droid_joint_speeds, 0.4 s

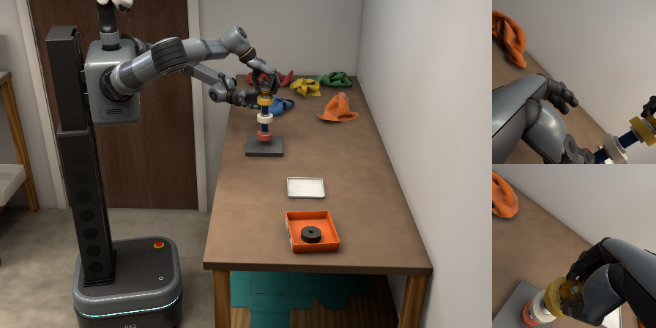R joints 119 77 -105 123 77 -70 88, 580 -164 233, 0 1 -100, 96 -27 0, 24, tips 17 27 123, 25 68 125, 6 68 124, -13 42 57. L joints 43 59 -58 100 -122 -11 -79, 574 -12 125, 7 -100 0, -100 -7 0, 68, tips 16 -4 123, 27 -89 125, 6 -89 124, -13 -41 66. Torso joints 609. Camera 188 -1934 934, 16 86 -48, 98 -18 0

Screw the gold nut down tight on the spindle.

[0.06, -0.69, 0.02, -0.58, 0.62, -1.03, 1.60, 0.90, 0.000, 0.000, 0.000, 0.000, 0.000, 0.000, 0.000, 0.000, 0.000, 0.000, 0.000, 0.000, 0.00, -0.01, 0.00, 0.00, 0.00, 0.00, -0.01, 0.30, 0.000, 0.000, 0.000, 0.000, 0.000, 0.000, 0.000, 0.000, 0.000, 0.000, 0.000, 0.000, 0.003]
